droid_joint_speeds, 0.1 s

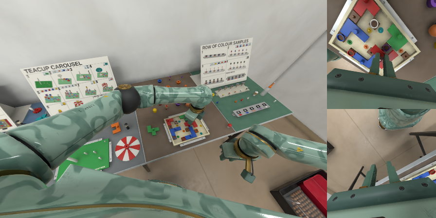R joints 67 62 -93 136 -151 96 42, 295 -235 77, 0 0 -100, -10 99 0, 28. L joints 74 -7 -91 62 99 -98 -21, 464 -78 56, 0 1 -100, 86 -51 -1, 11. Torso joints 355. Base. Camera 133 13 583, 59 11 -80, 19 -98 0

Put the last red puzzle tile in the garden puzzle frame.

[0.00, 0.00, 0.00, 0.00, 0.00, 0.00, 0.00, 0.75, -0.05, -0.02, -0.01, -0.05, -0.06, 0.05, -0.04, 1.00, 0.000, 0.000, 0.000, 0.00]
